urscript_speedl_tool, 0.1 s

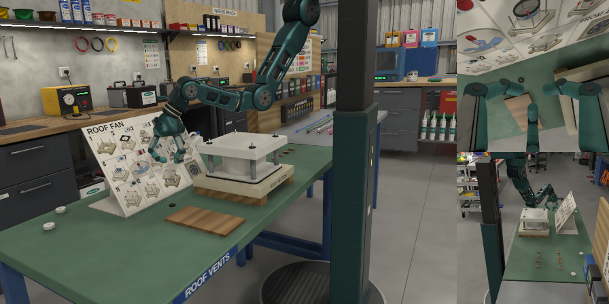R -198 304 1058, 1 100 0, 99 -1 15, 34, tips 0 -25 137, 22 13 137, -22 13 137. Base. Camera 1233, -2 26 97, 100 6 0

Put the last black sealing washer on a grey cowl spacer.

speedl(in_tool([-0.181, 0.027, 0.101, 0.00, 0.03, -0.44]), a=5)
rq_move(196)
set_thumb([0.000, 0.000, 0.000])
set_index([0.000, 0.000, 0.000])
set_middle([0.000, 0.000, 0.000])
set_base([0.000, 0.000, 0.00])
